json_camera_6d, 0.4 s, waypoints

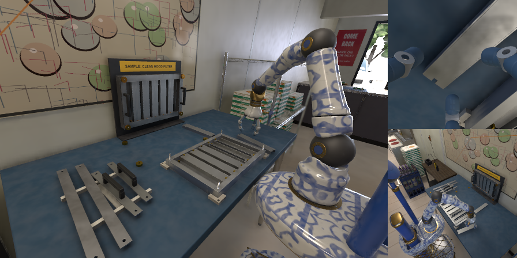R 319 6 1002, -4 88 47, -66 33 -68, 68, tips 0 -42 147, 36 21 147, -36 21 147. Base. Camera 1301, 7 -92 -39
{"arm": {"position": [0.319, 0.006, 1.002], "rotation": [0.750, 0.336, -0.570, -0.661, 0.326, -0.676], "gripper": 0.068, "thumb": [0.000, -0.042, 0.147], "index": [0.036, 0.021, 0.147], "middle": [-0.036, 0.021, 0.147]}, "base": [0.000, 0.000, 0.000]}

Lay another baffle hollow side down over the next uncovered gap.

{"arm": {"position": [0.332, 0.031, 0.966], "rotation": [0.626, 0.349, -0.698, -0.776, 0.189, -0.601], "gripper": 0.078, "thumb": [0.000, -0.047, 0.147], "index": [0.040, 0.023, 0.147], "middle": [-0.041, 0.023, 0.147]}, "base": [0.000, 0.000, 0.000]}
